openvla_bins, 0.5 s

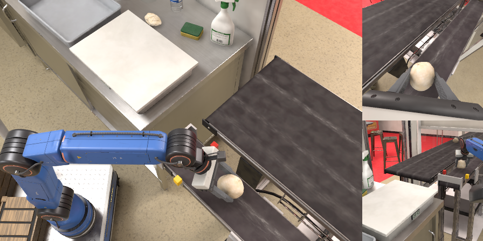R 164 221 1062, 60 53 60, -28 84 -46, 70. Camera 2036, -5 -50 -86

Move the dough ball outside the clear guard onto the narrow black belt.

125 139 144 128 128 128 137
